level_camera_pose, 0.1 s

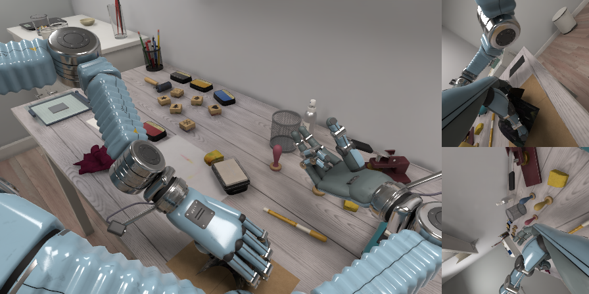R 168 305 453, -55 -69 48, -16 64 75, 108, tips 16 23 126, 26 155 127, 7 155 127, -9 63 72, -20 61 63. L 7 487 297, 14 97 22, -83 -1 55, 77, tips 16 -40 127, 25 -131 128, 6 -136 127, -11 -128 122, -27 -131 106. Camera 1268, -2 60 80, 100 3 0
R542576363445431548484564575108t500500500i500500500m500500500r500500500l500500500 L502622324514597522417499555077t500500500i500500500m500500500r500500500l500500500

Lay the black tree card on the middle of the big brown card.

Rt500501500i500499500m500501500l501500500 L502622324514597522416500555076t500501500i500501500
